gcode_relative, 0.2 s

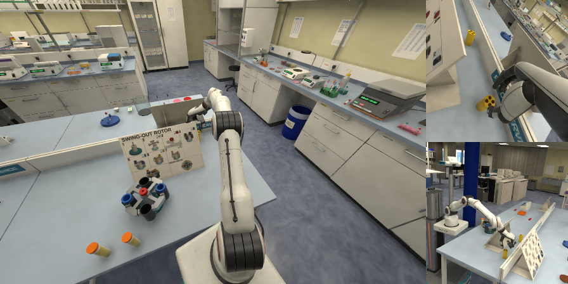R 793 -196 126, 0 1 -100, 79 61 0, 54, tips 21 29 176, 34 104 178, 9 104 178, -14 57 94, -31 55 84. Base. Camera 14 113 759, 63 -37 -68, -50 -86 0

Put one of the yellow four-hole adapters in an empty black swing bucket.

G91 G1 X-3.8 Y-3.2 Z-12.0 A-0.2 B-0.4 C0.0 S59.5
M100 (thumb) 0.8 -3.4 0.0
M100 (index) 0.0 3.0 0.0
M100 (middle) 0.0 2.9 0.0
